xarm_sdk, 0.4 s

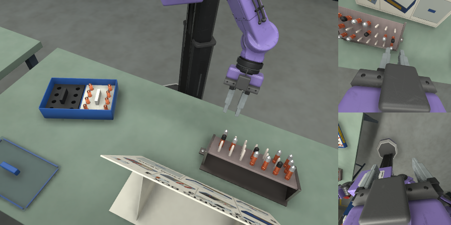R 352 -234 1442, 0 0 -100, 0 -100 0, 94. L 43 661 1026, 29 35 -89, 80 -61 2, 25. Base. Camera 359 1046 1587, -19 -59 -79, -97 26 4
right.set_servo_cartesian([352.3, -234.4, 1441.6, -179.9, -0.1, 0.0])
right.set_gripper_position(850)
left.set_servo_cartesian([42.5, 661.2, 1025.6, 178.8, -26.8, 53.3])
left.set_gripper_position(225)
base.move(0.0, 0.0, 0.0)

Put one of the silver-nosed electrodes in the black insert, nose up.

right.set_servo_cartesian([353.1, -234.6, 1441.3, -180.0, 0.0, 0.0])
left.set_servo_cartesian([27.9, 652.0, 974.3, 180.2, -29.8, 50.6])
left.set_gripper_position(188)
